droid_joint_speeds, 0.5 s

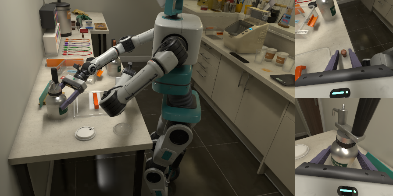R joints 62 5 -88 62 -105 14 -10, 598 193 874, 42 79 -45, 88 -48 0, 99. L joints 50 30 -93 124 -148 49 24, 296 -94 836, 16 -68 -72, -97 -23 0, 40. Torso joints 388. Base. Camera 73 1150 1521, 6 -86 -50, -99 -11 7

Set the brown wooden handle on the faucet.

[0.00, 0.00, 0.00, 0.00, 0.00, 0.00, 0.00, 0.30, 0.01, 0.00, 0.01, 0.02, 0.01, 0.02, 0.00, 0.87, 0.000, 0.000, 0.000, 0.000]
